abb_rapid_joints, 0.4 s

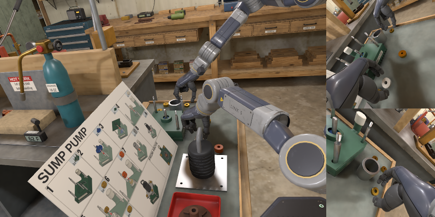R joints 60 81 -123 91 36 -37 73, 523 -306 44, 0 0 -100, 99 -11 0, 36, tips 15 21 124, 23 72 125, 6 73 125, -10 40 66, -21 39 60. L joints 23 43 -82 87 33 -57 15, 470 -49 46, 0 0 -100, -69 73 0, 43, tips 15 -18 124, 24 -75 126, 7 -76 125, -10 -40 66, -21 -39 59. Torso joints 605. Base. Camera 441 638 546, 18 -85 -49, -98 -12 -15
T_ROB_R: MoveAbsJ [60.3,81.0,-122.7,91.2,35.8,-37.4,73.1], vmax, fine, tool0;
T_ROB_R: g_MoveTo 35.9;
T_ROB_R: Set_thumb [15.2,21.3,124.0];
T_ROB_R: Set_index [23.4,72.0,125.4];
T_ROB_R: Set_middle [6.1,72.6,124.8];
T_ROB_R: Set_ring [-9.8,40.3,66.0];
T_ROB_R: Set_little [-21.3,39.0,59.8];
T_ROB_L: MoveAbsJ [23.3,43.0,-82.5,87.0,33.4,-56.7,15.0], vmax, fine, tool0;
T_ROB_L: g_MoveTo 43.0;
T_ROB_L: Set_thumb [14.9,-17.6,124.4];
T_ROB_L: Set_index [23.9,-75.4,125.6];
T_ROB_L: Set_middle [6.8,-75.7,125.3];
T_ROB_L: Set_ring [-10.0,-39.9,66.1];
T_ROB_L: Set_little [-21.0,-39.2,59.3];
Set_torso [604.9];
Set_base [0.0,0.0,0.0];

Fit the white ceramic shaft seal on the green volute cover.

T_ROB_R: g_MoveTo 35.7;
T_ROB_R: Set_thumb [15.3,21.2,124.0];
T_ROB_R: Set_index [23.6,71.3,124.8];
T_ROB_R: Set_middle [6.1,71.9,124.4];
T_ROB_R: Set_ring [-9.9,40.6,65.3];
T_ROB_R: Set_little [-20.8,39.3,59.2];
T_ROB_L: MoveAbsJ [23.3,41.0,-83.3,84.2,32.1,-53.7,13.9], vmax, fine, tool0;
T_ROB_L: g_MoveTo 38.9;
T_ROB_L: Set_thumb [15.0,-20.4,124.4];
T_ROB_L: Set_index [23.9,-72.1,125.6];
T_ROB_L: Set_middle [6.8,-72.9,125.3];
T_ROB_L: Set_ring [-9.8,-39.7,66.4];
T_ROB_L: Set_little [-20.8,-39.2,59.3];
Set_base [0.0,0.1,0.0];
